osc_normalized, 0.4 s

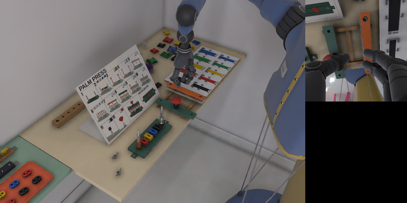R 506 -345 126, 0 -2 -100, -69 -72 1, 28, tips 0 -26 176, 15 25 178, -15 26 178. Camera 604 996 1156, 3 -76 -65, -100 -3 0

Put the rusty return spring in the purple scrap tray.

[0.237, 0.418, 0.116, -0.001, -0.007, -0.452, 0.59, 0.000, -0.035, 0.009, 0.000, 0.018, 0.011, 0.000, 0.018, 0.011]
